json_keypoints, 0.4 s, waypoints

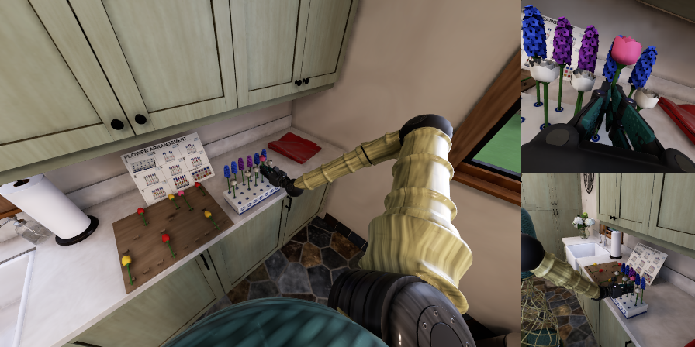R 763 -465 162, 98 13 -13, 13 -99 0, 5. Base. Camera 122 -46 770, 65 -41 -64, -53 -85 0
{"arm": {"points": [645.3, -480.7, 178.1, 761.6, -453.0, 162.4, 764.8, -477.6, 162.4]}, "base": [0.0, 0.0, 0.000]}

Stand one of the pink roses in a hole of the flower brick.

{"arm": {"points": [646.2, -481.8, 145.7, 762.9, -456.5, 130.0, 765.5, -476.4, 130.0]}, "base": [-0.1, 0.0, -0.001]}
